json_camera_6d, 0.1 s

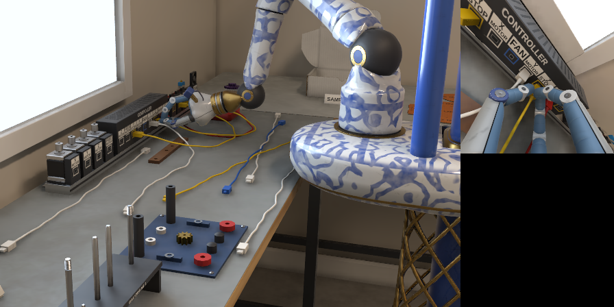R -178 -95 1840, -92 23 31, 12 -58 81, 4, tips 0 -14 146, 2 0 140, -8 11 145. Base. Camera 527, 2 -95 -31
{"arm": {"position": [-0.178, -0.095, 1.840], "rotation": [-0.360, -0.783, -0.507, 0.125, -0.579, 0.806], "gripper": 0.004, "thumb": [0.000, -0.014, 0.146], "index": [0.002, 0.000, 0.140], "middle": [-0.008, 0.011, 0.145]}, "base": [0.000, 0.000, 0.000]}

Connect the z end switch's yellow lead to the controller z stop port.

{"arm": {"position": [-0.184, -0.095, 1.841], "rotation": [-0.357, -0.784, -0.508, 0.124, -0.579, 0.806], "gripper": 0.000, "thumb": [0.000, 0.000, 0.139], "index": [-0.005, -0.003, 0.136], "middle": [0.006, -0.003, 0.135]}, "base": [0.000, 0.000, 0.000]}
